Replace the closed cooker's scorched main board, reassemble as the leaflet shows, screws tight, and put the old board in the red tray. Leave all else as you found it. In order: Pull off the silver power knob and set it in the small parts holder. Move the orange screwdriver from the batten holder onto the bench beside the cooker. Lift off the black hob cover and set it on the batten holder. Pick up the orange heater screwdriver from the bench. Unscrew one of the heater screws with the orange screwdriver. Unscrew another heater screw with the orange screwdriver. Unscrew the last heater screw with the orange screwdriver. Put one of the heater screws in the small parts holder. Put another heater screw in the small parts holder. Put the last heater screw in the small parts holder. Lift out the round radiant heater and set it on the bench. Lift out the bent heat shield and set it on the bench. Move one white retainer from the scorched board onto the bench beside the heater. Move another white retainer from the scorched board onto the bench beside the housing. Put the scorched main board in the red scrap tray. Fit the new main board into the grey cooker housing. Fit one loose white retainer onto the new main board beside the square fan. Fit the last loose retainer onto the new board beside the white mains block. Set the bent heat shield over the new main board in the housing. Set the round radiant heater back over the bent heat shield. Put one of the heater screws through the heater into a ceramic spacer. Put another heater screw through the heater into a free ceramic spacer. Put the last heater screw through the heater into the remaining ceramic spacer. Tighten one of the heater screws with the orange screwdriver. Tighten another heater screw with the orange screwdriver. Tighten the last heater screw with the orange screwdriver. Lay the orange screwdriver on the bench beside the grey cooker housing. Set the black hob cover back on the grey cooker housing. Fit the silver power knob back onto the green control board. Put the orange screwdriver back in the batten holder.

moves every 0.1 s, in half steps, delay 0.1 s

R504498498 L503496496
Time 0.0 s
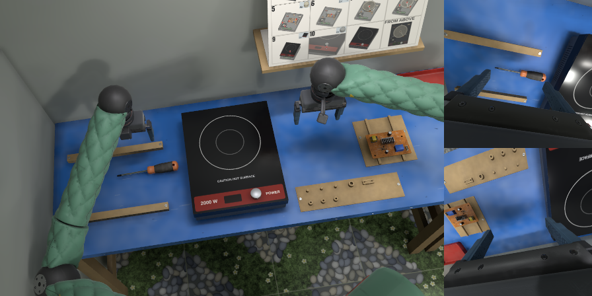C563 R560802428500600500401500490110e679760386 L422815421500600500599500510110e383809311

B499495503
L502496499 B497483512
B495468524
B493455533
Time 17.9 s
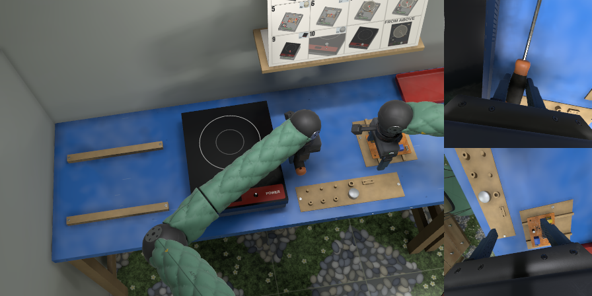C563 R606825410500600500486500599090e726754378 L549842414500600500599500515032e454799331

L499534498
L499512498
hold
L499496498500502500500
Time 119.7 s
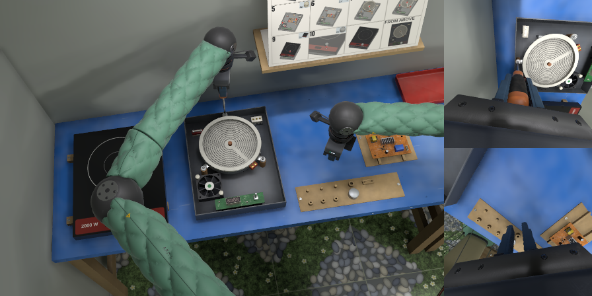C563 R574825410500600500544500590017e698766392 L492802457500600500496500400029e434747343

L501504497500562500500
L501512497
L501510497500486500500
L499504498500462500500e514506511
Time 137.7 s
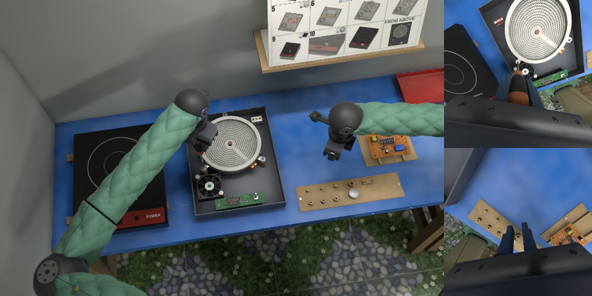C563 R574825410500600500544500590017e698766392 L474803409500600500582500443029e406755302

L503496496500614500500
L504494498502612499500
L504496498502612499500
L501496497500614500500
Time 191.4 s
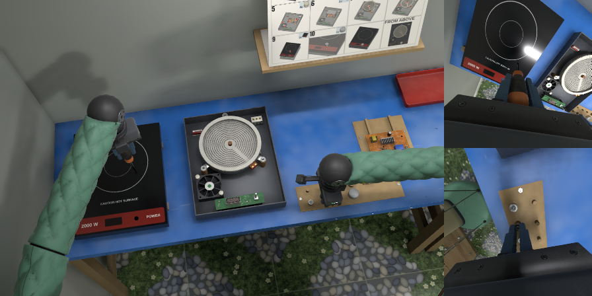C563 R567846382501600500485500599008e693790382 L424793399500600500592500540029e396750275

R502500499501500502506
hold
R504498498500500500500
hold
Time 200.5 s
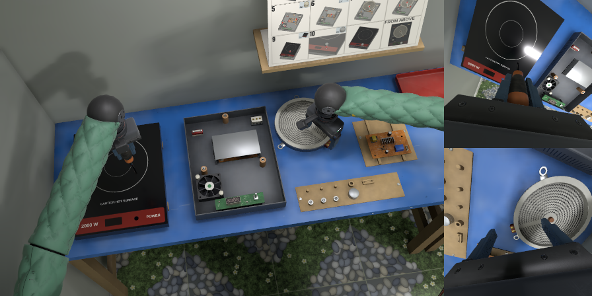C563 R565834431500600500437501578105e686772395 L424793399500600500592500540029e396750275

R398496475502524499500
R398496475503526501500
R395496475501526502500
R395498475500526500500
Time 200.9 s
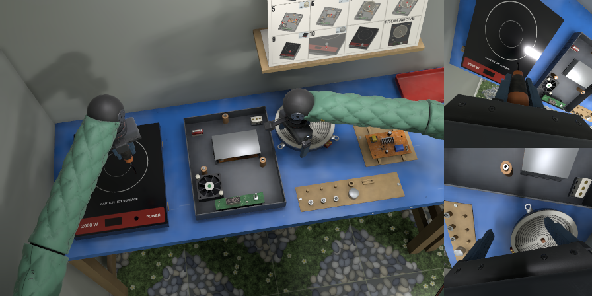C563 R543834427501600500453500588106e666776398 L424793399500600500592500540029e396750275

R396498481500524500500e384524501
R396498490501524502500
R400498506501524502500
R404494524503524501500
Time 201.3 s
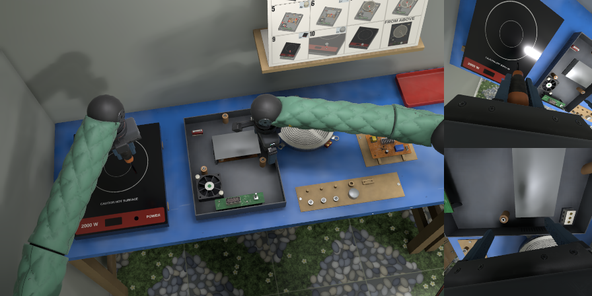C563 R520834423501600499470501595106e644780399 L424793399500600500592500540029e396750275

R419496530503520501500
R438500527501514502500
R464502518501508502500
R488498508
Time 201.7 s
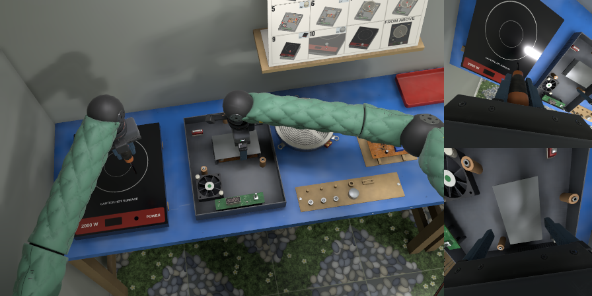C563 R502834428501600500484501599106e626779398 L424793399500600500592500540029e396750276

hold
hold
hold
R502514499500502500500
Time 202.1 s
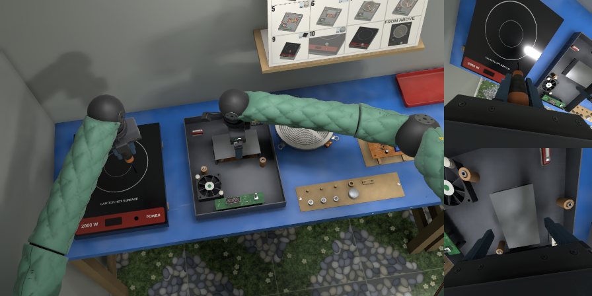C563 R500835429500600500485500599106e624779398 L424793399500600500592500540029e396750275

R500530500
R503538501
R504532500
R504528498
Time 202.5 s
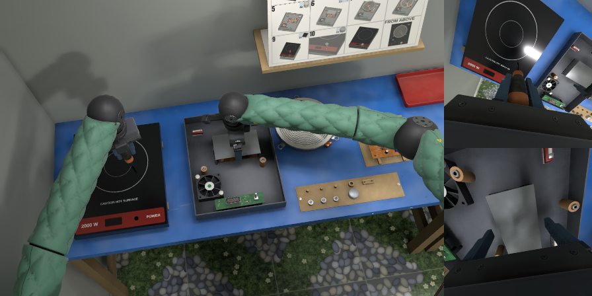C563 R500840430500600500486500599106e623781397 L424793399500600500592500540029e396750275

R503520496
hold
R502500499
R502496499500500500460
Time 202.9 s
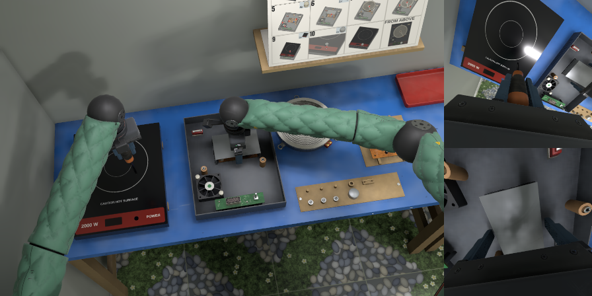C563 R500845430500600500486500599106e623783396 L424793399500600500592500540029e396750275

R502496499500500500460
R502496499500500500460
R502496499500500500460
R504496498500500500460
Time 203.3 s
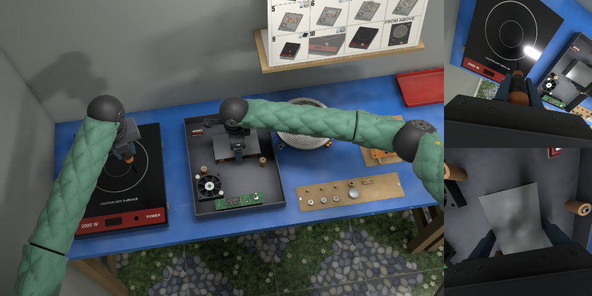C563 R500845430500600500486500599088e623783396 L424793399500600500592500540029e396750275

R503496496500500500490
R503496496500500500490
R502496499500500500490
hold
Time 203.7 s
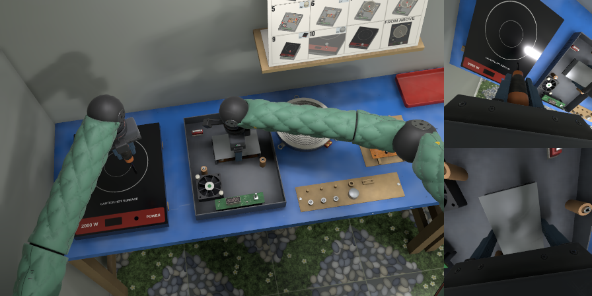C563 R500845430501600500486500599087e623783396 L424793399500600500592500540029e396750275

hold
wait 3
R503462496
R505430497e490482507
R522420495
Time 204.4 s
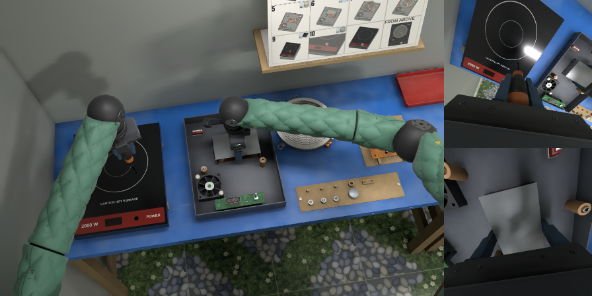C563 R500843430501600500486500599087e623782397 L424793399500600500592500540029e396750275

R547440487500500500500
R577462484
R603484477
R615496475
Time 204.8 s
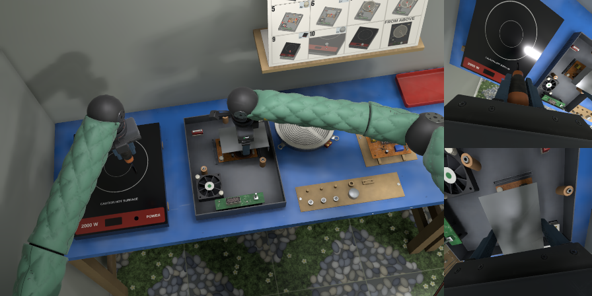C563 R509830428500600501486499599087e633779399 L424793399500600500592500540029e396750275

R617498474
R614498474
R614500474
R614500474e599508479
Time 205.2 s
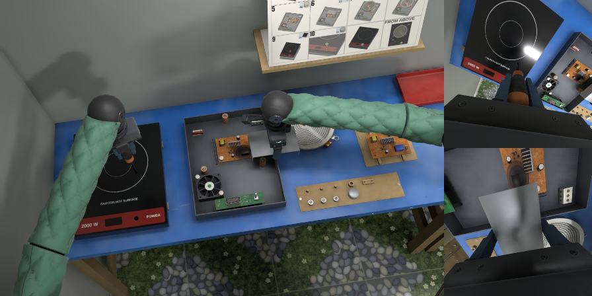C563 R532830423500600501486499599087e657780398 L424793399500600500592500540029e396750275

R615500475e599506474
R617498474
R615496475
R614500474
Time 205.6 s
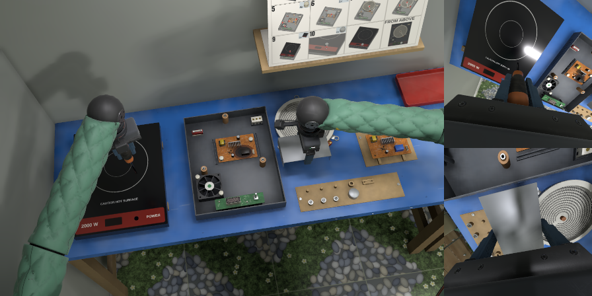C563 R556830418500600501486499599087e681779393 L424793399500600500592500540029e396750275

R614500474
R613498474
R615498475
R613498476
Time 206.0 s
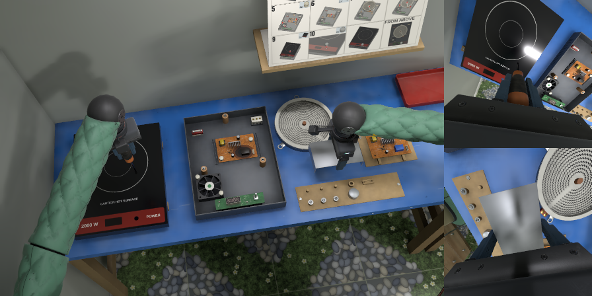C563 R580830413500600500486500599087e703776385 L424793399500600500592500540029e396750275

R615498475
R615498475
R615496475
R614498474
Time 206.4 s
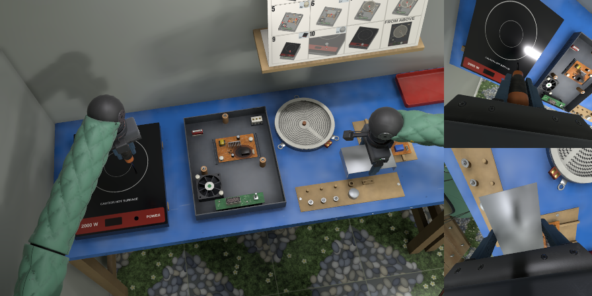C563 R604830408500600500486500599087e725769372 L424793399500600500592500540029e396750275

R611498475
R612498477
R615498475
R613498474
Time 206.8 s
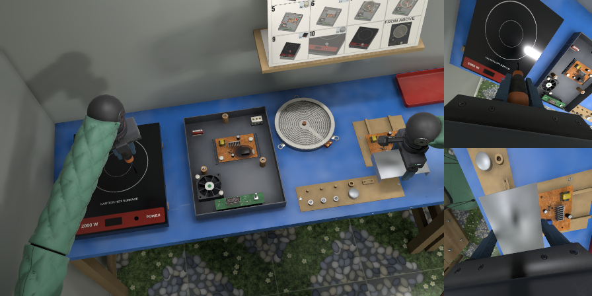C563 R627830403500600500486500599087e744759357 L424793399500600500592500540029e396750275

R608504474
R582522481
R552544487
R526562494
